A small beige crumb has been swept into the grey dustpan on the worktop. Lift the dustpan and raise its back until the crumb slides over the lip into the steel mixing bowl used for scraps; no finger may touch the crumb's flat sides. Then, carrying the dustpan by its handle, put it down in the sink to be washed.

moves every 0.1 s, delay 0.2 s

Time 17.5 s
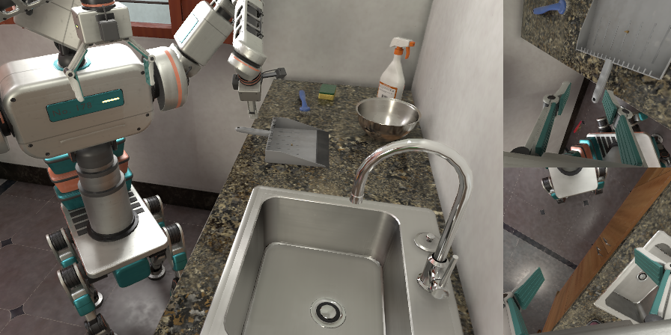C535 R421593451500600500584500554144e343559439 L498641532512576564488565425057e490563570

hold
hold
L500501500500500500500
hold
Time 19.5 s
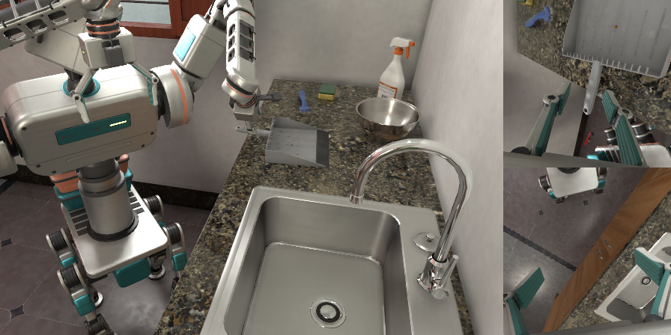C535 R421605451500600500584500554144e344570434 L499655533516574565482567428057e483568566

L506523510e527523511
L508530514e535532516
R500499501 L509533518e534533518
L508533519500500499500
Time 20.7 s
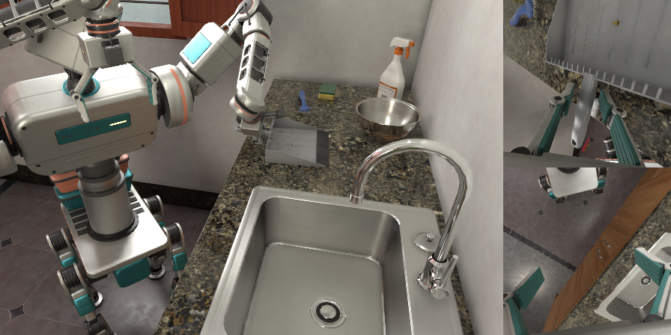C535 R421605451500600500584500554144e343570434 L503673543516574565483567428043e498583574

L500500500500500500460
L500500500500500500460
L500500500500500500466
hold
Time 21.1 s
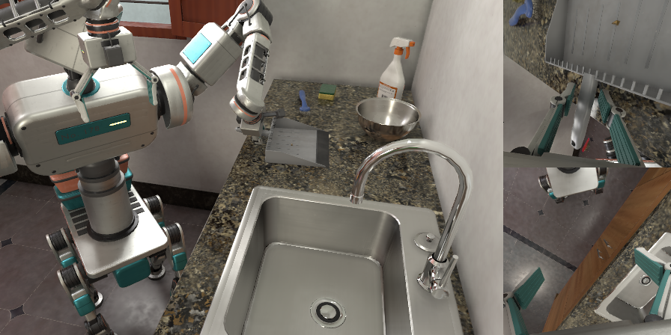C535 R421605451500600500584500554144e344570434 L503673543516574565483567428028e498583574

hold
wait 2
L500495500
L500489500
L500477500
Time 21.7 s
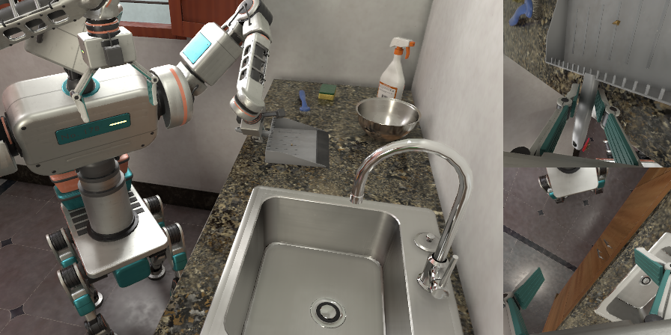C535 R421605451500600500584500554144e344570434 L503673543516574565482567428027e498583574

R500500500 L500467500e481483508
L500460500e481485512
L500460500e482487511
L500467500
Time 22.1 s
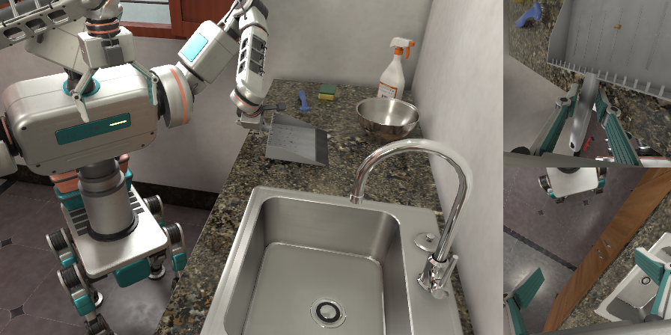C535 R421605451500600500584500554144e344569434 L503662543516574565482567428031e493578577

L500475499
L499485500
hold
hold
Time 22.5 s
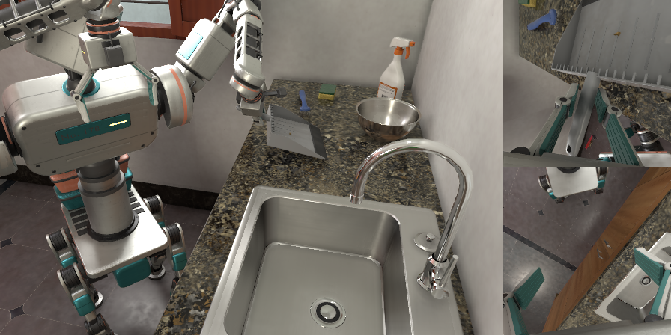C535 R421605451500600500584500554144e344570434 L503654543516574565482567428031e488575579

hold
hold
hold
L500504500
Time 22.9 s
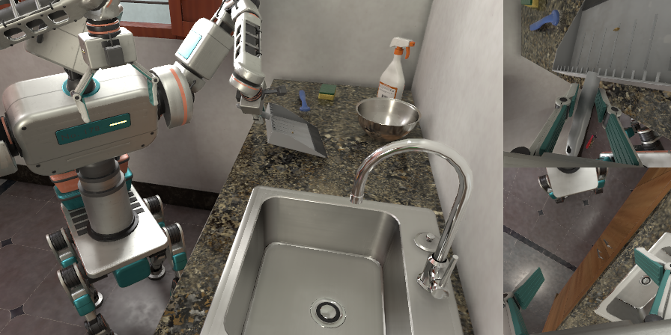C535 R421605451500600500584500554144e344570434 L503654543516574565482567428028e488574579

L501510500
L501519500
L501527500
L500532500
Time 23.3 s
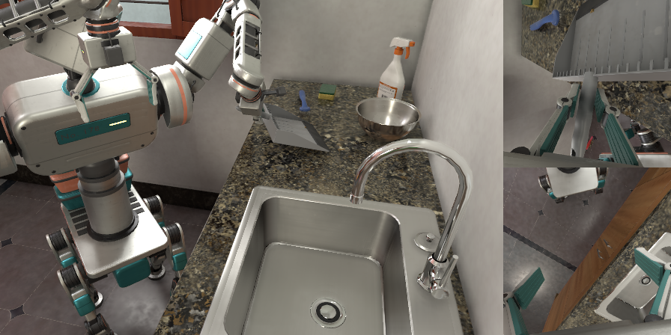C535 R421605451500600500584500554144e344570434 L503657543518572567485569429027e489575577

L500533500
L500531501
L501528500
L501522500
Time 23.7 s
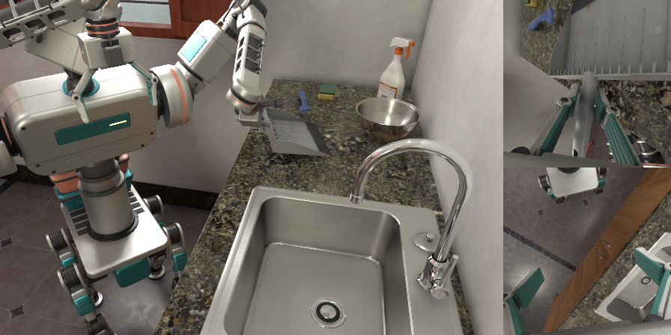C535 R421605451500600500584500554144e344570434 L503666543519571568487570430029e496580573

L501517499496502506519
L500511499
hold
hold
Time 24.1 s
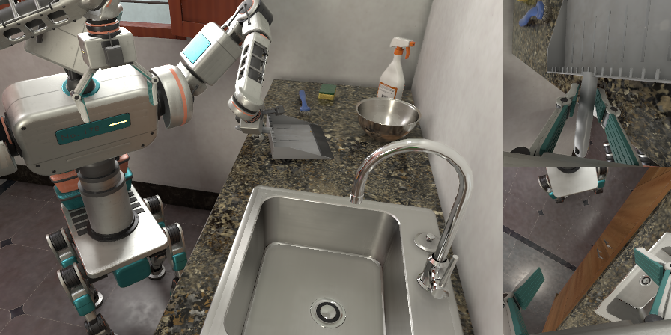C535 R421605451500600500584500554144e344570434 L503671543518572567486569429037e499584573

hold
hold
hold
L501501500500499498495
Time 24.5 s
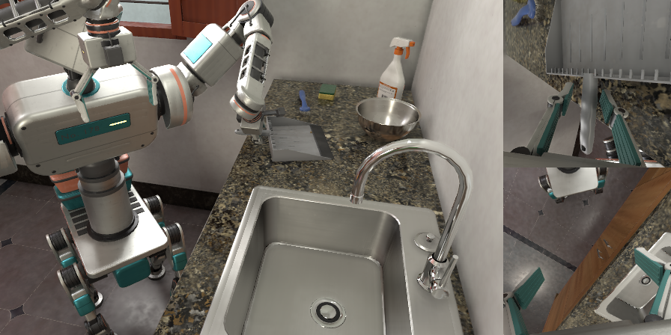C535 R421605451500600500584500554144e344570434 L503672543516574565483567428048e500585575

L503501500499497496500
L507502499499495492500
L511502499499493490500e504504498
L512503499499494491500
